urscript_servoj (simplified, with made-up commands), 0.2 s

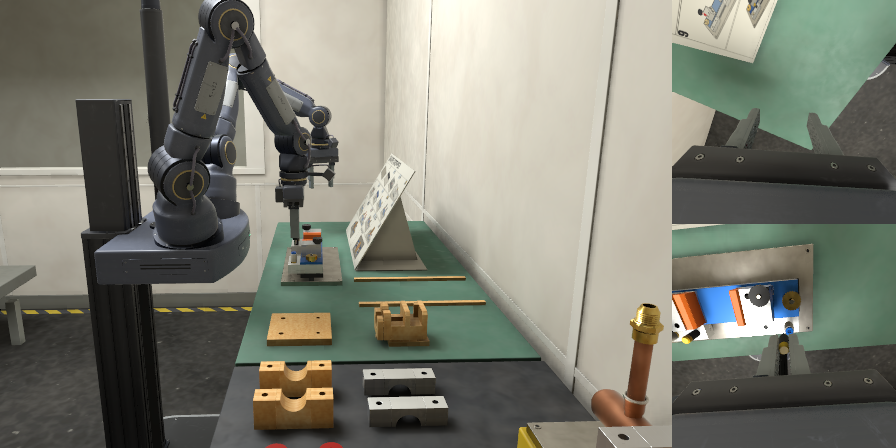R joints -31 25 -6 130 -27 37 49, 309 -97 122, 0 -1 -100, -1 -100 1, 12. L joints 72 24 61 108 -47 63 -59, 382 387 162, 1 0 -100, -93 -38 0, 60. Torso joints 582. Base. Camera 358 -1364 449, 4 97 -24, 100 -4 0
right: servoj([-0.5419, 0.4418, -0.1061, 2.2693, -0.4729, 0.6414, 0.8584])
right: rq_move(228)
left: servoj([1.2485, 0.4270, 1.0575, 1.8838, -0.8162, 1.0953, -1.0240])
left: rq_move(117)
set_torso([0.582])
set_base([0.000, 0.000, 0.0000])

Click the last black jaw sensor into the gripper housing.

right: servoj([-0.6075, 0.5586, -0.1051, 2.2558, -0.4802, 0.5556, 0.9585])
right: rq_move(255)
set_base([0.000, 0.000, -0.0001])
